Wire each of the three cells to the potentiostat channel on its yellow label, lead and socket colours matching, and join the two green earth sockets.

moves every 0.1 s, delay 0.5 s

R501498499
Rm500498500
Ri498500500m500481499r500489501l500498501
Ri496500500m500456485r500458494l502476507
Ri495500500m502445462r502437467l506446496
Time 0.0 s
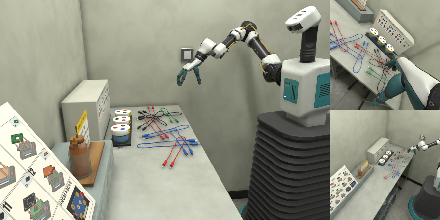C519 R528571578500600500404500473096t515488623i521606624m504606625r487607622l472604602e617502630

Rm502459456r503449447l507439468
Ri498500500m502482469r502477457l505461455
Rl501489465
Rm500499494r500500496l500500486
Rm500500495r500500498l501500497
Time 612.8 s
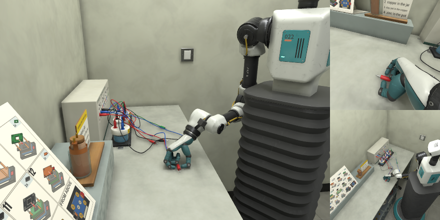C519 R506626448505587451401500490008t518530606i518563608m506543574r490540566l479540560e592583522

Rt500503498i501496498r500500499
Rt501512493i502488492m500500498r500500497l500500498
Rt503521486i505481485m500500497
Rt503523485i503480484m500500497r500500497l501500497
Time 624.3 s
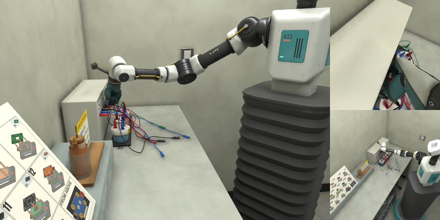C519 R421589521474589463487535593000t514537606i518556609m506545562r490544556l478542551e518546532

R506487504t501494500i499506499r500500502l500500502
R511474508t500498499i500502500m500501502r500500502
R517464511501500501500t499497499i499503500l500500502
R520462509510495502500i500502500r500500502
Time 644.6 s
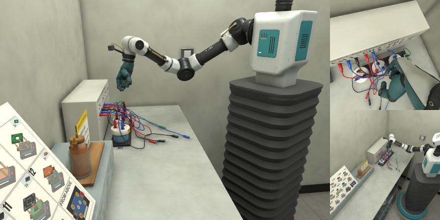C519 R447569534529580447435557550012t517528606i517567608m506544574r490540566l479539559e520549569

R528510492495469503500
R529511491493470503500
R530513491492470504500
R531516491491470504500
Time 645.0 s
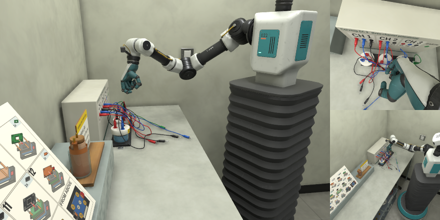C519 R459571531549579464418556509012t517528606i517567608m506544574r490540566l479539559e524550580

R532519490490471505500
R532520490489472505500
R534525490486473506500
R534529489484475507500
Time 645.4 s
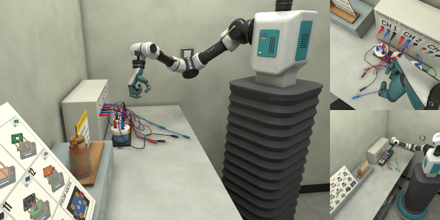C519 R470576529557579478419552474012t517528606i517567608m506544574r490540566l479539559e528550585

R535537489482478509500
R532544490481482511500
R524551493482490511500
R514551496486497510500
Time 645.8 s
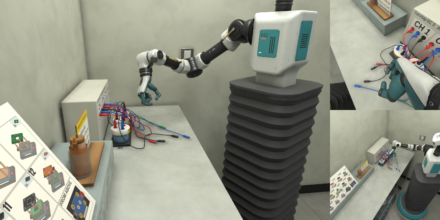C519 R483585526558581491435540435012t517528606i517567608m506544574r490540566l479539559e533551592

R506537499493500506500
R502522499498500503500
hold
R500502499
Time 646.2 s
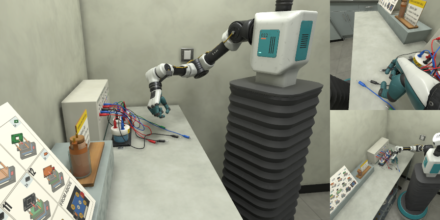C519 R496602521549586486454512412012t517528606i517567608m506544574r490540566l479539559e543553599

R501499499
hold
hold
hold
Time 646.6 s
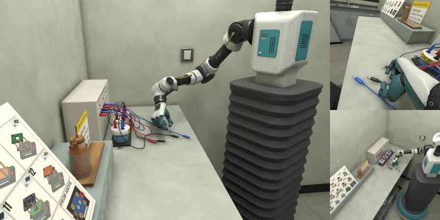C519 R498616521543587478455500411012t517528606i517567608m506544574r490540566l479539559e552561598

hold
hold
R499499499
hold
R500499498
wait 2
R508504496
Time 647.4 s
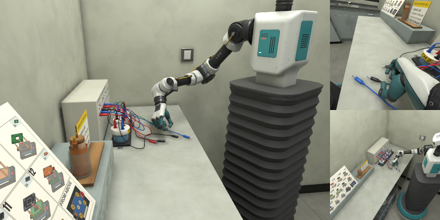C519 R498616521543588478455500411012t517528606i517567608m506544574r490540566l479539559e552561598

R515510493
R518512492
R516511492
R512512494
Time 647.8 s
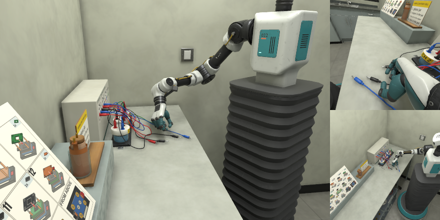C519 R498616521543588478455500411012t517528606i517567608m506544574r490540566l479539559e552561597

R509514495
R505511497
R502507498
R500503499500501500500
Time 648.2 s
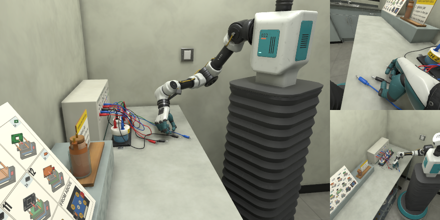C519 R503620518543588478455500411012t517528606i517567608m506544574r490540566l479539559e556564596

hold
hold
Rt500505500i500495500
hold
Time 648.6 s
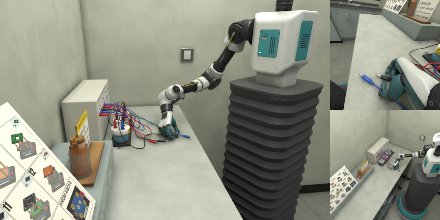C519 R506626517543588478455500411012t517528606i517567608m506544574r490540566l479539559e560568593

hold
Ri501495500
hold
Rt499502500i500496500
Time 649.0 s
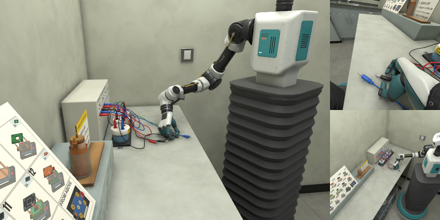C519 R506626517543588478454500411011t518528606i518566608m506544574r490540566l479539559e560568592

Rt499503500i500496500
Ri500496501
Rt500499500i500500501
Rt501509496i502491495m500500499r500500499l500500499
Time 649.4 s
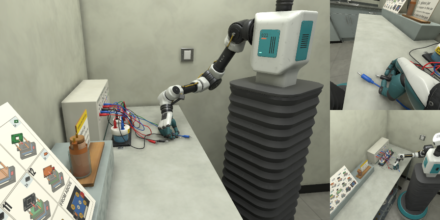C519 R506626517543588478454500411005t518532606i518560607m506544574r490540566l479539559e560568592

Rt502519490i504483489m500500497r500500497l500500497
Rt503525485i505479484l501500497
Rm500500497r500500497
Rt503524484i505479484m500500497r500500497l501501498
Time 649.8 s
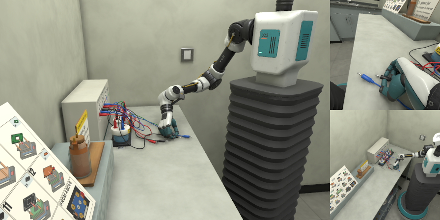C519 R506626517543588478454500411002t518533606i518557608m506544574r490540566l479539559e560568592

Ri505478484m500500497l501500498
Rm500500497r500500497l500500498
Rm500500497r500500497l500500498
R501501499
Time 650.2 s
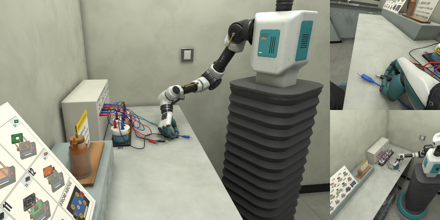C519 R506626517543588478454500411000t518535606i519556607m506544571r490540563l479539557e560568592

R501500499i505477483m500500497r500501498l500501498
R501494499
R501485499
R500468499t503523484i505478483m500501498r499501499l500501499
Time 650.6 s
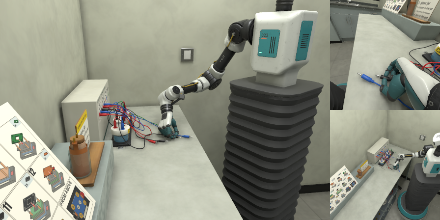C519 R506626517543588477454500411000t518536606i519556608m506544567r490540559l479539554e560568592

R498452500501500499500t502520488i504481487m500501498r499501498
R493445502508501495500t501515491i503485490m500501498l500501498
R487447505515505492500t501516491i503484490m500501499r500501499l500501499
R479457508519512491500t502519489i504482488r500502499
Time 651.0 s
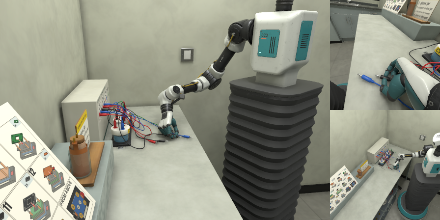C519 R506624517543587478454500411000t518536606i519556608m506544564r490541558l479540552e560567594

R474468510520519491500t502521487i504480486
R472476511518523492500t504523484i505478483m500500501
R472480511516526494500t503521486i504480485
R473484511514527495500t503520487i504480486
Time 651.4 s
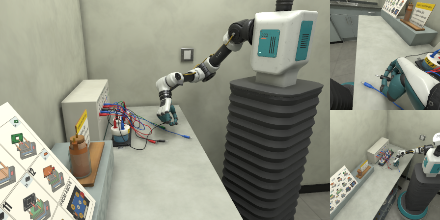C519 R504606518546587483453508412000t518536607i519556609m506545562r490541556l478541551e553558601

R474486511512528496500
R475487511510529497500t504523484i505478483
R476488510509529497500t504525482i505477481
R477489510508530498500t503523484i505478483
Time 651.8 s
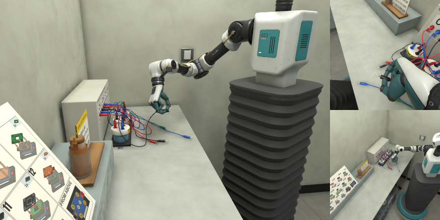C519 R494593523554584492434536434000t518536607i519556609m506545562r490543555l478542550e543554599

R477491509507530498500t502519488i504481487m500500499
R477491509506530499500
R477491509505531500500t502515492i503485491
R477492510504531501500t502514492i503486491
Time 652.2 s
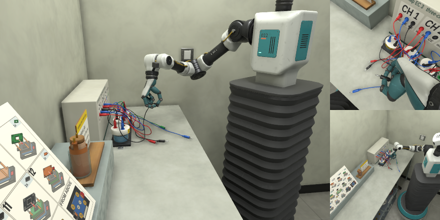C519 R482588528554583483417548473000t518536607i519556609m506545563r490543555l478542550e538554594

R478493509502530501500t502512493i503488492
R478494508501531501500
R479494508501531502500m500500501
R479495507501530502500
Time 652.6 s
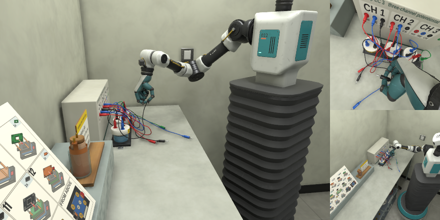C519 R472584531545584469415551515000t518536607i519556609m506545562r490543555l478542550e535555589

R479496507500530503500
R479498506499530503500
R478499505498531504500
R478501504497531505500
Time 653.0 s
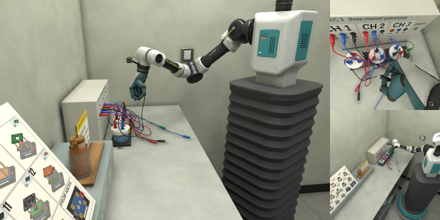C519 R461582535527585455430550551000t518536607i518556608m506545562r490543555l478542550e533556584

R477502503496530507500t502514492i503487492
R475506501495529508500
R474510499495526508500
R473515497497517505500
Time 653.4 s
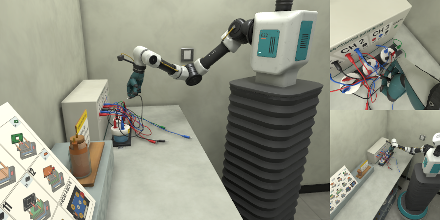C519 R451581538502585447457548576000t518536607i518556608m506545563r490543555l478542550e531558577

R473516496t502517490i504484490
R480512497t502519489i504482488
R489506498t503521487i505480486
R497501499t503523485i505479484
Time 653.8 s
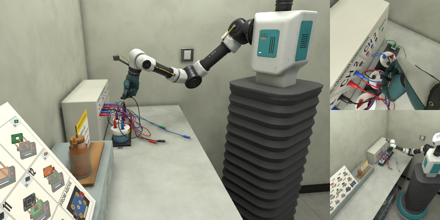C519 R438584539468579448491552585000t518536607i519556608m506545563r490543555l478542550e529560566

Rt502520488i504482487m500500499
Rt501515491i503485490r500501499l500500499
Rt501513493i502488492
Rl501500500
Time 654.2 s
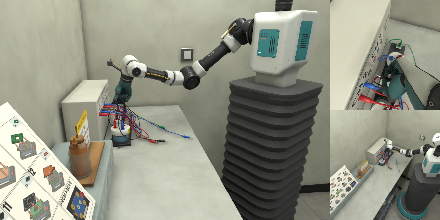C519 R428590538464578450495552585000t518536607i519556609m506545563r490543555l478542550e525558557

R501498500i501487492r500500501l500500501
hold
hold
R502497501
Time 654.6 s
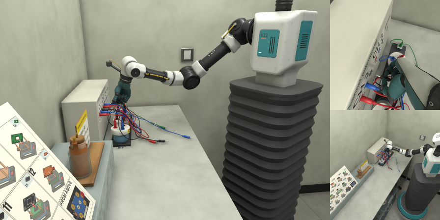C519 R428590538464578449495552585000t518536607i519556609m506545562r490544555l478542550e525558557

hold
R502497501
hold
Rt504513493i502488493m500500501l501500500
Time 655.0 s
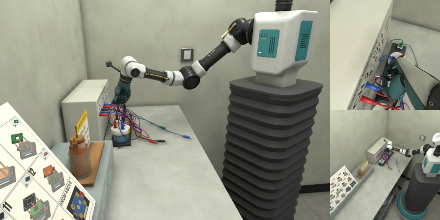C519 R428590538464578449495552585000t516536607i519556609m506545562r490544556l477542551e525558557

hold
R501498500500500499500
R499497500501500497500
R497496500501499495500
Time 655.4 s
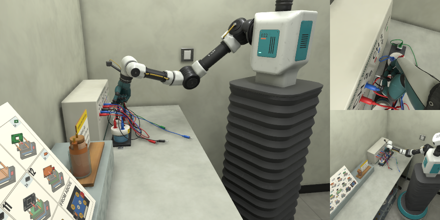C519 R428590538464578450495552585000t516536607i519556609m506545562r490544556l477542551e525558557

R497496500501499495500
R497496500500499495500
R498496500
R497496500500500498500
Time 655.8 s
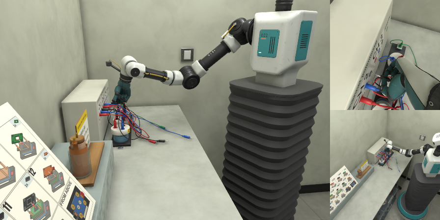C519 R428590539465579450496552585000t518536607i519556609m506545563r490544556l478542551e524557556

R497498500
R496497499
R497498499
R497497499
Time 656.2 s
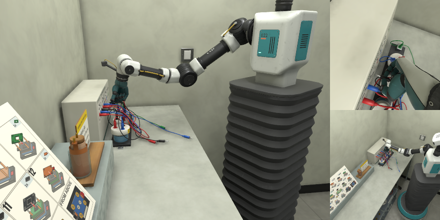C519 R426589538471581450498552585000t518536607i519556609m506545563r490544556l478542551e521554553

Rt502516491i503486491
Rt503518489i504484489
Rt503520487i504481487
Rt504522485i505479485
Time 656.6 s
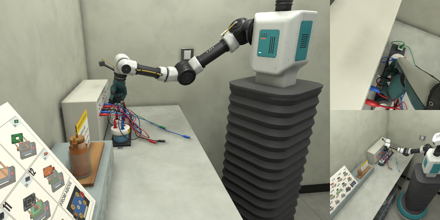C519 R425589538473582450499552585000t518536607i518556609m506545563r490544556l478542551e519551551

Rt504524483i505478483
Rt505525482i506477481
hold
R500498499
